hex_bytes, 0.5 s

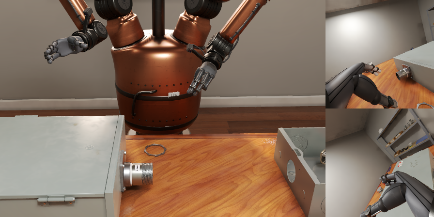R -262 278 944, 35 -5 -94, -93 11 -35, 81, tips 13 -10 103, 18 89 104, 3 90 105, -11 90 102. L 89 431 1014, -54 76 -36, -8 38 92, 74, tips 13 4 105, 20 -82 105, 5 -83 105, -8 -34 55. Camera 634, 0 44 90, 100 0 0

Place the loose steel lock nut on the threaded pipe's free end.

80080080080080080000080080080080080080080080080080080080096484AB2752A4F597C163800800800800800800800800800800800800
